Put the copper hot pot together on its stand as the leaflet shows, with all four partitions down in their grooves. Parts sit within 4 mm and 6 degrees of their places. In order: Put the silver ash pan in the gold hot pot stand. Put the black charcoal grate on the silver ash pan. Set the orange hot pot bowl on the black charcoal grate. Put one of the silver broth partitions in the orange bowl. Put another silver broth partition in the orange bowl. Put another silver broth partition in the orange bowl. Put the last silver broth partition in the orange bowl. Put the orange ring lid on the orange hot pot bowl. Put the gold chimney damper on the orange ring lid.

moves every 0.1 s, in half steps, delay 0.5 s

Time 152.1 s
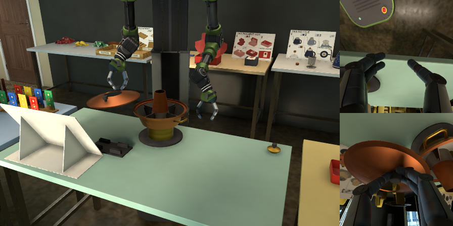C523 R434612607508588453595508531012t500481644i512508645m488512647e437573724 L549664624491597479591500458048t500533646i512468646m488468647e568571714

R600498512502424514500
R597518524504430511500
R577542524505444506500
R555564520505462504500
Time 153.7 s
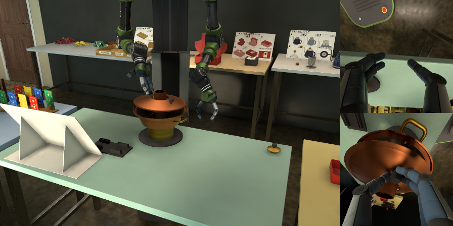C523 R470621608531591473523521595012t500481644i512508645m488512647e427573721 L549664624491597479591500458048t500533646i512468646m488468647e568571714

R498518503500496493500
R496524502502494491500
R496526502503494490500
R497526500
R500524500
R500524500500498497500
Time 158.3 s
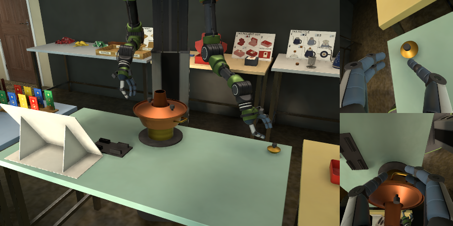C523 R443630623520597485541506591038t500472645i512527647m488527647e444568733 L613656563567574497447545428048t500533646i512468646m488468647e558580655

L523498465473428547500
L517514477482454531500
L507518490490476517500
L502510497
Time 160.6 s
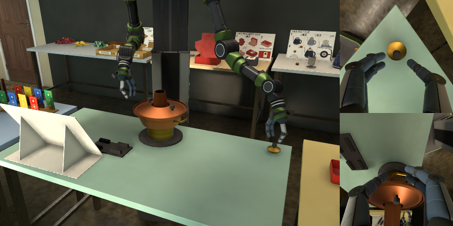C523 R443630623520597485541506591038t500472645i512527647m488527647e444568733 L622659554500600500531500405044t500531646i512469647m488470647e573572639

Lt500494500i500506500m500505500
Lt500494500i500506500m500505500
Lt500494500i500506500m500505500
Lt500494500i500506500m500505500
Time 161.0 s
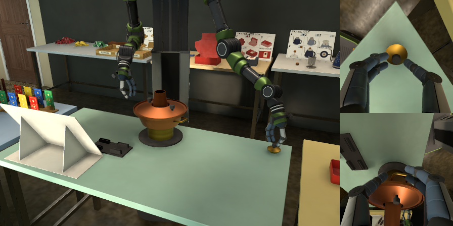C523 R443630623520597485541506591038t500472645i512527647m488527647e444568733 L622666553500600500532500405030t500523646i512476647m488476647e575570636

Lt500499500i500506500m500505500
Lt500498499i500502499m500501500
Lt500494498i500504498m500503499
Lt500489496i500506497m500505498
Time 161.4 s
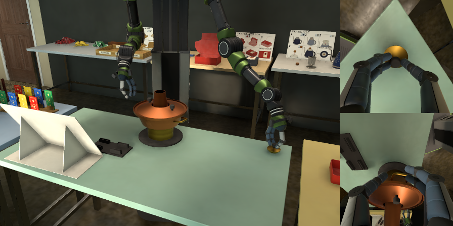C523 R443630623520597485541506591038t500472645i512527647m488527647e444568733 L622669553500600500532500405018t500517646i512482647m488481647e577568633

Lt500487495i500509497m500508497
Li500509497
Li500510497m500509497
L499494502
L499476502
L499452502
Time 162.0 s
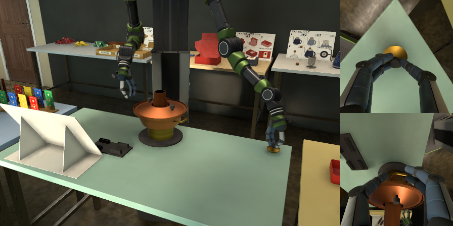C523 R443630623520597485541505591038t500472645i512527647m488527647e444568733 L622669553500600500532499405012t500514646i512485647m488484647e577568633

L499422502
L498398503
L498384503
L498380503
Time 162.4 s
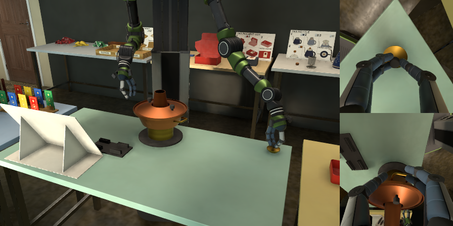C523 R443630623520597485541506591038t500472645i512527647m488527647e444568733 L622669553500600500532500405012t500514645i512485647m488484647e577569633

L499380502
L499380502
L499380502
L499380502
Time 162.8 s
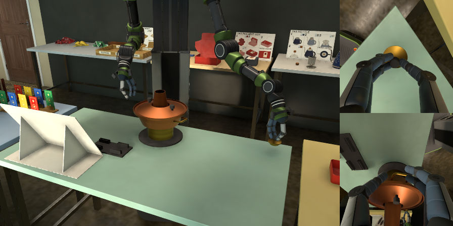C523 R443630623520597485541506591038t500472645i512527647m488527647e444568733 L622654553500600499532499405012t500514645i512485647m488484647e572573641

L496380502
L492378504
L480376507500506500500
L463378513500514500500
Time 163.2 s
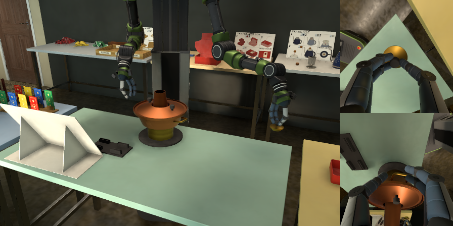C523 R443630623520597485541506591038t500472645i512527647m488527647e444568733 L622637553501600499532499405012t500514645i512485647m488484647e570575643

L437388521503526500500
L409404529503536500500
L381430539502546501500
L361456544502556501500
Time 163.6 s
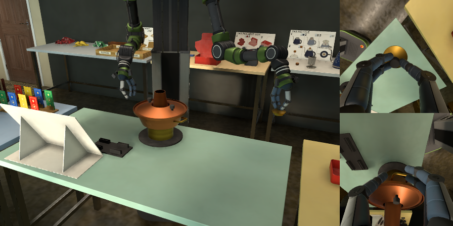C523 R443630623520597485541506591038t500472645i512527647m488527647e444568733 L621617553501600499532499405012t500514645i512485647m488484647e570575643

L347478549502562501500
L342490550502564501500
L339498550502564501500
L340500548502564501500
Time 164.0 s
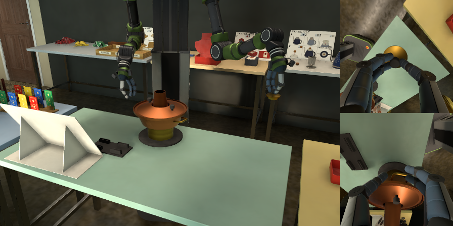C523 R443630623520597485541506591038t500472645i512527647m488527647e444568733 L611600556501600499518499402012t500514645i512485647m488484647e568575644

L342502550502564501500
L340502551500564503500
L340502551500566503500
L339502550500566503500
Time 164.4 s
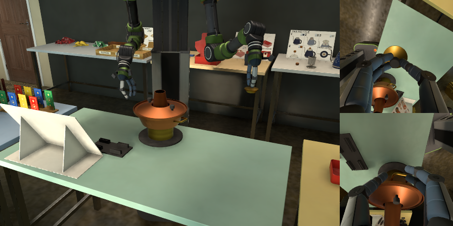C523 R443630623520597485541506591038t500472645i512527647m488527647e444568733 L587596564501600500485500401012t500514645i512485647m488484647e561579651

L339502550502566501500
L340502548502564501500
L342502550503564502500
L342502550502564504500
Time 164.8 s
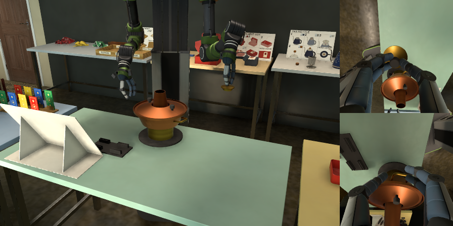C523 R443630623520597485541505591038t500472645i512527647m488527647e444568733 L561596571502600500451500413012t500514645i512485647m488484647e554581660

L344502549502562504500
L348502547500562503500
L355504545500558503500
L361506544500556503500
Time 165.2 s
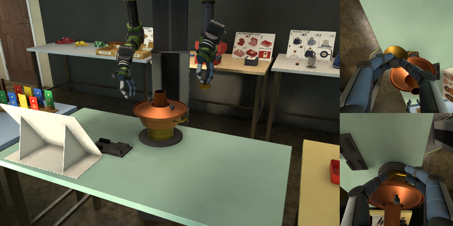C523 R442630623520597485541506591038t500472645i512527647m488527647e444568733 L535596579502600500423501436012t500514645i512485647m488484647e551582666

L370508541502552501500
L381512536502546501500
L413522527502534501500
L445528517500522503500
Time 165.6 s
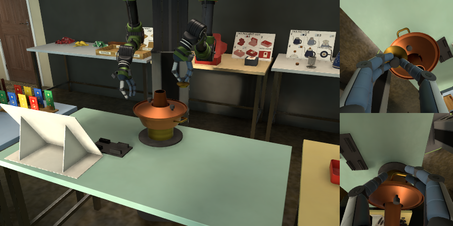C523 R442630623520597485541506591038t500472645i512527647m488527647e444568733 L507596587502600500404501471012t500514645i512485647m488484647e547581664

L476524509
hold
Lt500490496m500510496
hold
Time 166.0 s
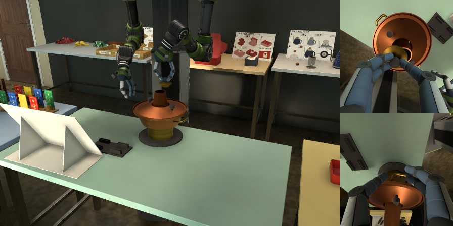C523 R442630623520597485541506591038t500472645i512527647m488527647e444568733 L487598593502600500400502497012t500514645i512485647m488484647e543581660

hold
L502500501
hold
L503502502
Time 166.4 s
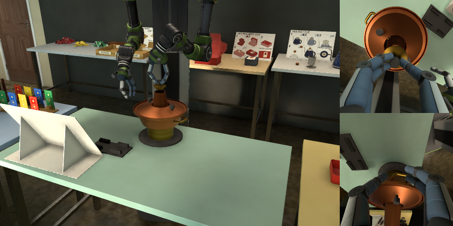C523 R442630623520597485541506591038t500472645i512527647m488527647e444568733 L484601594501600500400501502012t500514645i512485647m488484647e542581661

hold
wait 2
L500504503
L499510504498502499500
L501516506497502498500
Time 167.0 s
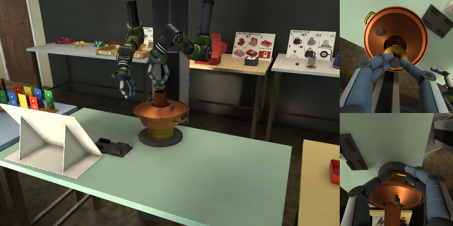C523 R442630623520597485541505591038t500472645i512527647m488527647e444568733 L484601594501600500400501502011t500514645i512485647m488484647e543581661

L501518506
L499520504
L500520503498500499500
L500518503
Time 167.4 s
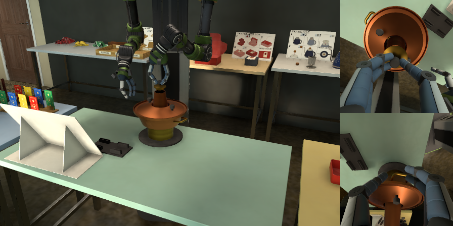C523 R442630623520597485541505591038t500472645i512527647m488527647e444568733 L484602594501600500400501502011t500514645i512485647m488484647e543581661

L502516501
hold
hold
hold
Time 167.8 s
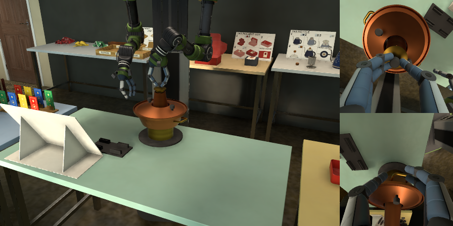C523 R442630623520597485541506591038t500472645i512527647m488527647e444568733 L484606594502600499400502502011t500514645i512485647m488484647e544581663

hold
Lt500495498i500505498m500505498
L500496503t500501500i500501500m500501500
Lt500501500i500498500m500498500
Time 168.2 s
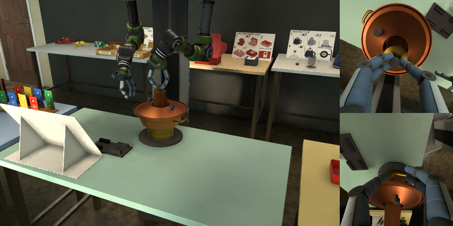C523 R442630623520597485541505591038t500472645i512527647m488527647e444568733 L484608594502600498400502502011t500514645i512485647m488484647e544581663

L500492503t500502500i500497500m500497500
L502478501t500503500i500496500m500496500
L502460501t500509500i500492500m500492500
L502438504t500516500i500485500m500485500
L506422509t500522500i500479500m500478500
L521416525t500526500i500475500m500474500
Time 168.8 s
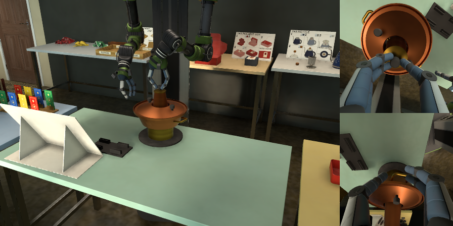C523 R442630623520597485541505591038t500472645i512527647m488527647e444568733 L484608594502600498400502502014t500516646i512485647m488484647e544581663

L540422547t500524499i500476499m500477499
L559438571i500484499m500486499
L572456588
L573470586
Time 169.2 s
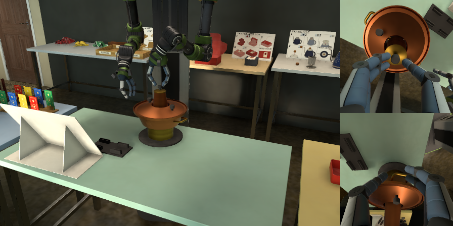C523 R442630623520597485541506591038t500472645i512527647m488527647e444568733 L484601595502600498400502502036t500527646i512474647m488473647e542581661

L561480575t500501500
L539488549
L519494524
hold
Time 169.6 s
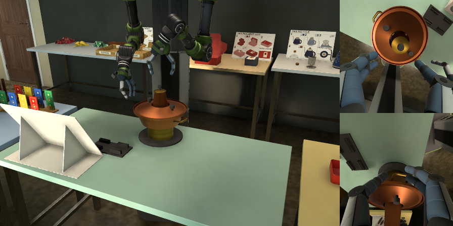C523 R442630623520597485541505591038t500472645i512527647m488527647e444568733 L489590600502600498400502502084t500551646i512450647m488449647e544581663

hold
hold
hold
hold
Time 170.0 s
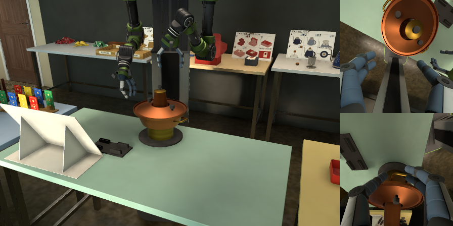C523 R443630623520597485541506591038t500472645i512527647m488527647e444568733 L499586613502600498400502502089t500554645i512447647m488448646e550582673

hold
hold
hold
hold
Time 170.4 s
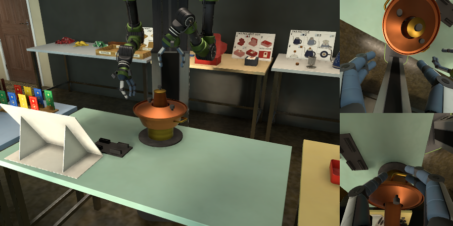C523 R442630623520597485541505591038t500472645i512527647m488527647e444568733 L500586614502600498400502502090t500554645i512447647m488448646e550582673

hold
hold
hold
hold
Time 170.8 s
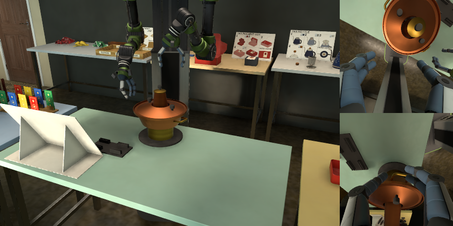C523 R442630623520597485541506591038t500472645i512527647m488527647e444568733 L500586614502600498400502502090t500554645i512447647m488448646e550582673

hold
hold
hold
hold
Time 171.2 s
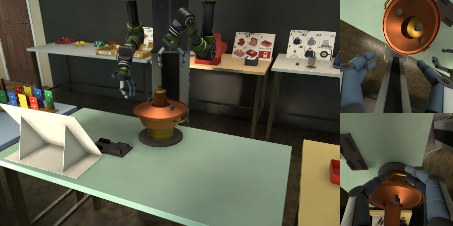C523 R442630623520597485541506591038t500472645i512527647m488527647e444568733 L500586614502600498400502502090t500554645i512447647m488448646e550582673

hold
hold
hold
hold
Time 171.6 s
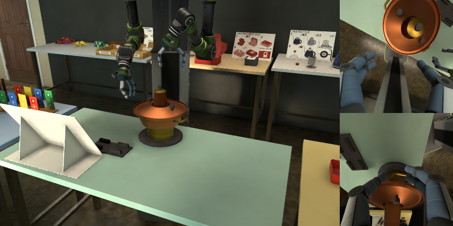C523 R442630623520597485541506591038t500472645i512527647m488527647e444568733 L500586614502600498400502502090t500554645i512447647m488448646e550582673

done
